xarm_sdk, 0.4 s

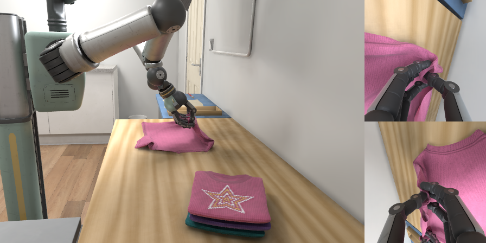R 527 -168 89, 58 -11 -81, -79 15 -59, 0, tips 0 -5 143, 23 -1 143, 0 13 147, -23 1 143. L 609 63 54, 68 -12 -72, 71 -13 69, 0, tips 0 3 144, 23 3 143, 0 -14 149, -23 6 143. Base. Camera 104 -1183 398, 34 90 -27, 94 -35 3
right.set_servo_cartesian([527.0, -168.0, 89.1, -144.0, 0.1, -100.7])
right.set_gripper_position(2)
right.move_thumb(0.0, -4.7, 142.7)
right.move_index(23.0, -0.7, 143.1)
right.move_middle(0.0, 13.3, 147.4)
right.move_ring(-23.0, 0.9, 143.4)
left.set_servo_cartesian([609.3, 63.0, 54.4, 136.1, 0.0, 79.8])
left.set_gripper_position(0)
left.move_thumb(0.0, 3.0, 143.9)
left.move_index(23.0, 3.1, 143.2)
left.move_middle(0.0, -14.1, 148.6)
left.move_ring(-23.0, 5.9, 143.0)
base.move(0.0, 0.0, 0.0)

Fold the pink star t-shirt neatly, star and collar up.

right.set_servo_cartesian([505.6, -164.0, 67.0, -140.0, 0.3, -100.7])
right.set_gripper_position(0)
right.move_thumb(0.0, 6.3, 136.6)
right.move_index(23.0, -0.8, 142.6)
right.move_middle(0.0, -0.3, 142.5)
right.move_ring(-23.0, 0.3, 143.2)
left.set_servo_cartesian([602.1, 64.3, 50.8, 132.1, -0.1, 79.8])
left.move_thumb(0.0, -11.1, 135.8)
left.move_index(23.0, 4.1, 142.1)
left.move_middle(0.0, 1.8, 142.1)
left.move_ring(-23.0, 6.7, 142.8)
base.move(0.0, 0.1, 0.0)
